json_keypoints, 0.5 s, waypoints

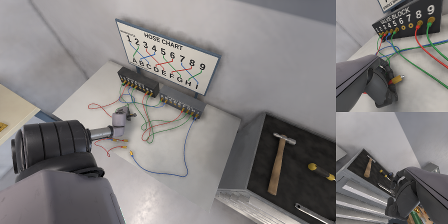R 406 -311 296, 48 -15 -86, 87 20 45, 12, tips 16 27 109, 23 66 110, 5 44 74, -11 40 66, -27 37 59. L 184 578 -4, 12 -2 -99, -15 -99 0, 3, tips 15 -32 107, 22 -56 109, 5 -43 73, -11 -40 65, -27 -38 59. Base. Head 59 62. Camera 193 55 896, 24 40 -88, 86 -51 0
{"right": {"points": [349.0, -292.4, 399.5, 392.3, -314.1, 288.5, 420.4, -307.5, 302.9], "thumb": [15.7, 27.5, 108.6], "index": [22.6, 65.9, 109.9], "middle": [5.0, 43.6, 74.0], "ring": [-11.3, 40.1, 66.1], "little": [-27.0, 37.4, 59.2]}, "left": {"points": [169.6, 580.1, 115.5, 182.1, 566.8, -3.7, 185.4, 589.4, -3.7], "thumb": [15.5, -31.8, 107.4], "index": [21.7, -56.3, 108.8], "middle": [5.0, -43.2, 73.4], "ring": [-11.3, -39.8, 65.3], "little": [-27.1, -37.7, 58.9]}, "base": [0.0, 0.0, 0.000], "head": [1.033, 1.083]}

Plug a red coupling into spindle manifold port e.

{"right": {"points": [348.8, -292.5, 399.5, 392.0, -314.2, 288.5, 420.3, -307.6, 302.9], "thumb": [15.8, 27.3, 108.6], "index": [23.2, 65.9, 109.9], "ring": [-11.4, 40.1, 65.7], "little": [-27.0, 37.6, 58.6]}, "left": {"points": [169.0, 580.0, 116.0, 181.6, 567.9, -3.2, 184.6, 588.2, -3.2], "thumb": [16.0, -39.2, 105.7], "index": [21.7, -50.8, 106.4], "middle": [5.0, -43.2, 67.3], "ring": [-11.4, -39.8, 59.2], "little": [-27.1, -37.7, 54.3]}, "head": [1.030, 1.083]}
